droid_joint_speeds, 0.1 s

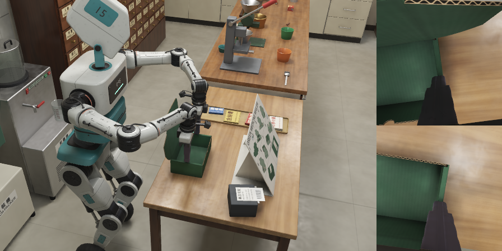R joints 91 27 -92 88 90 -88 -120, 501 -113 898, 0 0 -100, 1 -100 0, 0. L joints 90 26 -91 87 90 -89 -119, 500 109 897, 0 0 -100, -1 100 0, 0. Torso joints 339. Base. Camera 795 -1432 2033, -18 80 -58, 97 23 2

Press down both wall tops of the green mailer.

[0.00, 0.00, 0.00, 0.00, 0.00, 0.00, 0.00, 1.00, 0.00, 0.00, 0.00, 0.00, 0.00, 0.00, 0.00, 1.00, 0.000, 0.000, 0.000, 0.00]
